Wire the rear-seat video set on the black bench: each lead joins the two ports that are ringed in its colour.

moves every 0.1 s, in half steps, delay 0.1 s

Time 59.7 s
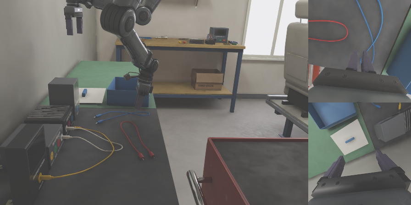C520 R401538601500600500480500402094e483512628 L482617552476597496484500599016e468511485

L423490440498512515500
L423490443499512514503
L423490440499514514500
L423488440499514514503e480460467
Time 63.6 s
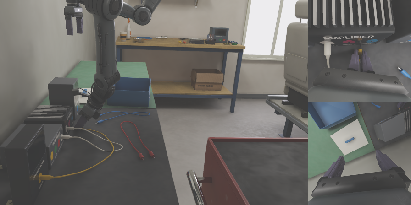C520 R401538601500600500480500402094e482512628 L423627514446584509516500599011e460499473

hold
L503494500500498500500
L507486499
L510474493500498500500
L515462484500496500500
L518450472500496500500
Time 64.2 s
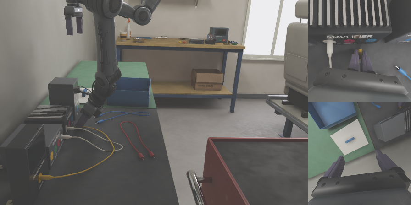C520 R401538601500600500480500402094e482512628 L425624513446584508514500599011e460497470

L520444460499496501500
L519448444500496500500
L516458431500494500500
L513474420500494500500
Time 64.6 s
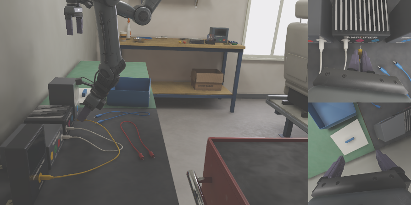C520 R401538601500600500480500402094e482512628 L429612505446584506511500599011e463487459

L514488414501494501500e518472470
L512498410501494501500e518476475
L510504407500494500500e529482473
L511506406499494499500e534488475
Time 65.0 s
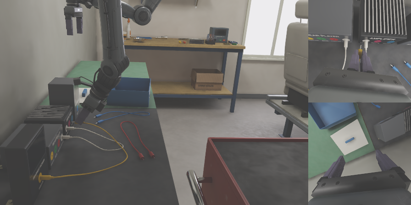C520 R401538601500600500480500402094e482512628 L432609486445584504506500600011e467480452

L512506407500494500500e523488481
L510504407500494500500
L510504407500492500500
L510506410500492500500
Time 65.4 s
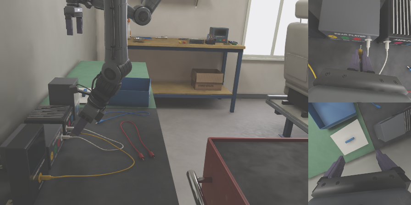C520 R401538601500600500480500402094e482512628 L434610465446584501502500600011e473477447

L508510417499494501500
L499516433499494501500
L491522454500494500500
L484526474499494499500
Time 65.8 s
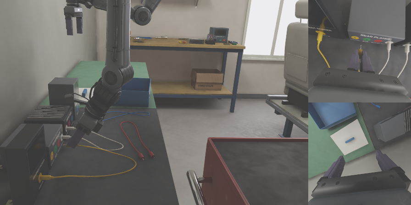C520 R401538601500600500480500402094e482512628 L435612448445584498496500600011e475478447

L481528488499494499500
L485522495
L490514498
hold
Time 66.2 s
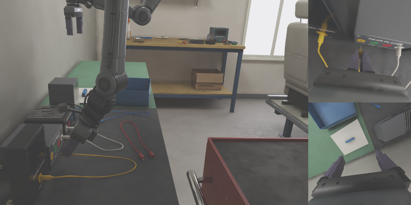C520 R401538601500600500480500402094e482512628 L432618444446584496493500600011e474484450

hold
L500500500
hold
hold
L496500498
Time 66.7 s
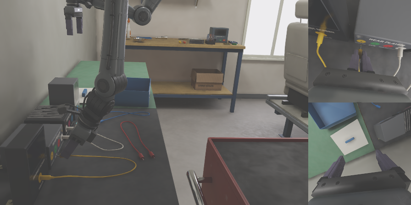C520 R401538601500600500480500402094e482512628 L431619444446584496493501600011e474485451

L492498497
L486498497
L483498496
L480500499501500501500
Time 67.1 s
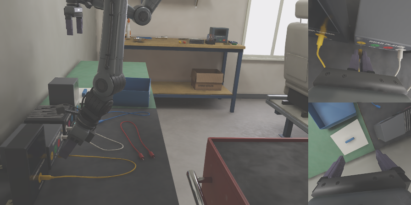C520 R401538601500600500480500402094e482512628 L430618443446584496493501600011e474485451

L479498501
L476496498
L468492497498500504500
L465490497
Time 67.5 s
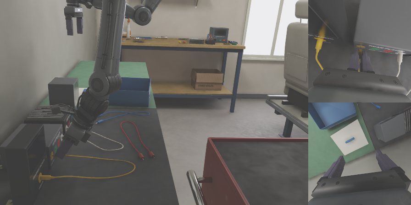C520 R401539601500600500480500402094e482512628 L426618443446584496493500600011e473485451

L456488497500498508500
L452486495
L455486495
L455486495
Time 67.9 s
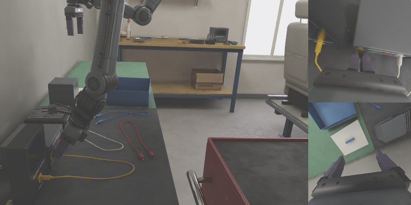C520 R402539601500600500480500402094e482512628 L425618443447585496493500600011e472484451

hold
hold
L468490497
L482494498500500508500
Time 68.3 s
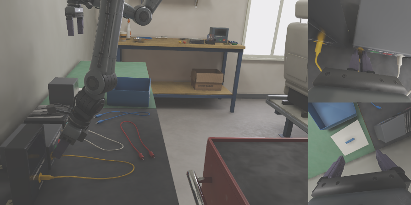C520 R402539601501600500480500402094e482512628 L425618443448585496493500600011e472484451

L493498498500500506500
L503500500500500503515e498506504
L504500502500500503500
hold
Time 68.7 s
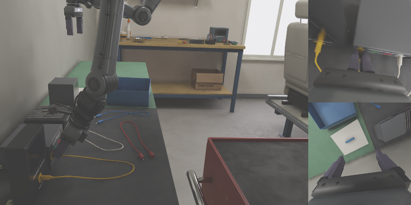C520 R401538601500600500480500402094e482512628 L425618443446584496493500600011e472485452

hold
L501500499
hold
hold
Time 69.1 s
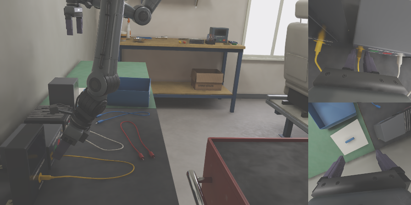C520 R401538601500600500480500402094e482512628 L425618443446584496493500600026e472485452

hold
L504494502500498500500
L510486502500494500500
L517474504500490500500
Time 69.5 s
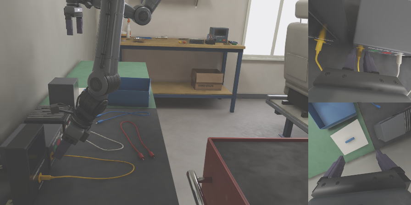C520 R401538601500600500480500402094e482512628 L426618443446584495492500600026e472485452

L522464509500486500500
L524464527500482500500
L522470548500482500500
L517482571501482499500
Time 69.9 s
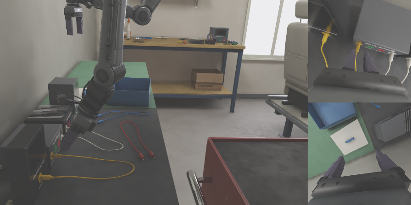C520 R401538601500600500480500402094e482512628 L431610447447584489480500598026e474477447

L513494586500482497503
L510500594500482497500
L510504597501482499500
L509504598501484499500e478528526
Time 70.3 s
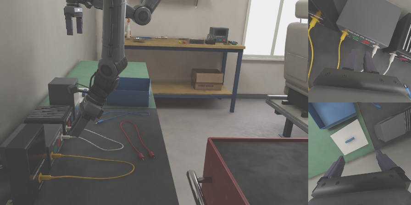C520 R401538601500600500480500402094e482512628 L434609466450585482467500594026e473477447

L510502600500484497504
L507502599500482497500
L509504598501482499500
L509502598501482499500
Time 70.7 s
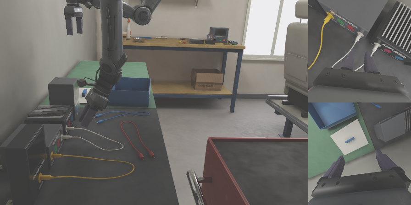C520 R401538601500600500480500402094e482512628 L436609488454586476455500589030e469484453

L511502598500484497500
L510502600500484497500
L509502598501482499503
L510502597501482499500
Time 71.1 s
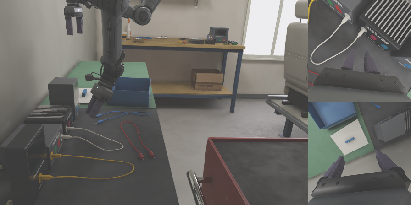C520 R401538601500600500480500402094e482512628 L438610510458586471444500583030e468495462

L510504597503482497500
L509504598503484497500
L510504597501484499500
L510508597501482499500
